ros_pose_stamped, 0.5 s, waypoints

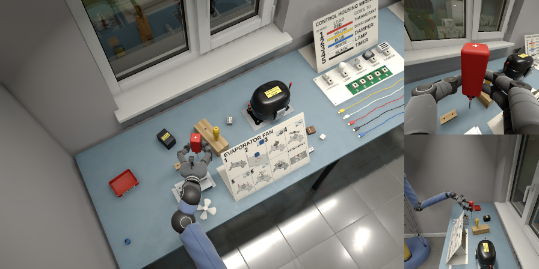R 382 -943 267, -1 -93 -36, -100 1 0, 36, tips 0 -28 176, 15 31 178, -15 30 178. Base. Camera 272 -321 1642, 6 -44 -89, -100 -4 -4
pose: {position: {x: 0.3823, y: -0.9429, z: 0.2672}, orientation: {x: 0.582, y: -0.585, z: 0.398, w: 0.402}}
gripper: {position: 0.0358}
thumb: {thumb_x: 0.0000, thumb_y: -0.0277, thumb_z: 0.1756}
index: {index_x: 0.0152, index_y: 0.0311, index_z: 0.1778}
middle: {middle_x: -0.0152, middle_y: 0.0302, middle_z: 0.1779}
base: {forward: 0.0000, left: 0.0000, turn_left: 0.000}

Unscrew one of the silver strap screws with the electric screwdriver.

pose: {position: {x: 0.3535, y: -0.8612, z: 0.2553}, orientation: {x: 0.648, y: -0.511, z: 0.443, w: 0.350}}
gripper: {position: 0.0209}
thumb: {thumb_x: 0.0000, thumb_y: 0.0008, thumb_z: 0.1636}
index: {index_x: 0.0152, index_y: 0.0063, index_z: 0.1696}
middle: {middle_x: -0.0152, middle_y: 0.0063, middle_z: 0.1696}
base: {forward: 0.0000, left: 0.0001, turn_left: 0.000}
